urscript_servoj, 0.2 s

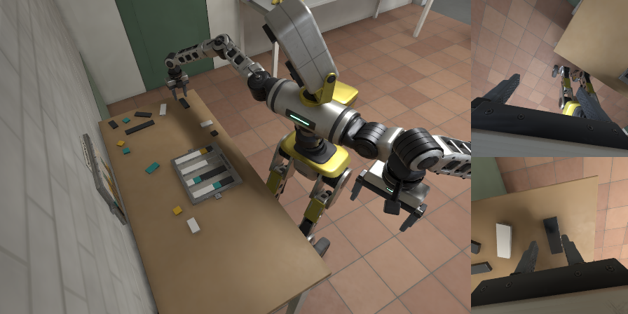R joints 68 111 -100 58 114 -69 47, 95 -748 52, 0 0 -100, -97 25 0, 46. L joints 170 67 -132 107 -54 115 -143, 301 349 377, 0 0 -100, 0 -100 0, 110. Torso joints 414. Base. Camera 757 368 975, -44 -48 -75, -69 72 -5
servoj([1.1893, 1.9403, -1.7502, 1.0180, 1.9941, -1.1969, 0.8126]) # right
rq_move(148) # right
servoj([2.9645, 1.1677, -2.3006, 1.8620, -0.9454, 2.0066, -2.4952]) # left
rq_move(0) # left
set_torso([0.414])
set_base([0.000, 0.000, 0.0000])

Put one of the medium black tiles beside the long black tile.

servoj([1.1937, 1.9565, -1.7849, 1.0583, 2.0009, -1.1605, 0.8329]) # right
